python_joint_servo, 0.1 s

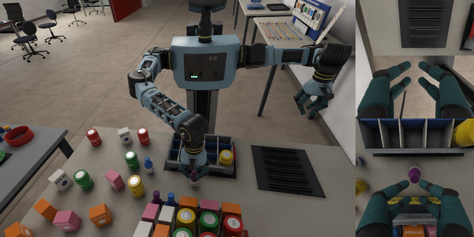R joints 94 9 -97 57 97 -87 -37, 572 -42 125, 0 0 -100, 8 100 0, 18, tips 18 -18 130, 19 16 129, -19 16 129, -19 -16 129. L joints 127 97 -104 123 -81 112 -67, 332 403 230, 0 0 -100, -10 -100 0, 14, tips 18 15 131, 19 -15 131, -19 -16 131, -19 15 131. Torso joints 676. Base. Camera 937 -33 703, -75 -11 -66, -9 99 -6
right.servo_j([1.640, 0.156, -1.692, 1.001, 1.687, -1.510, -0.650])
right.gripper.move(0.018)
right.move_thumb(0.018, -0.018, 0.130)
right.move_index(0.019, 0.016, 0.129)
right.move_middle(-0.019, 0.016, 0.129)
right.move_ring(-0.019, -0.016, 0.129)
left.servo_j([2.216, 1.692, -1.810, 2.153, -1.406, 1.947, -1.168])
left.gripper.move(0.014)
left.move_thumb(0.018, 0.015, 0.131)
left.move_index(0.019, -0.015, 0.131)
left.move_middle(-0.019, -0.016, 0.131)
left.move_ring(-0.019, 0.015, 0.131)
torso.move(0.676)
base.move(0.000, 0.000, 0.000)

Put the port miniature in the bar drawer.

right.servo_j([1.611, 0.156, -1.701, 1.002, 1.670, -1.483, -0.648])
right.gripper.move(0.027)
right.move_thumb(0.018, -0.022, 0.132)
right.move_index(0.019, 0.022, 0.131)
right.move_middle(-0.019, 0.022, 0.131)
right.move_ring(-0.019, -0.022, 0.131)
left.move_middle(-0.019, -0.015, 0.131)
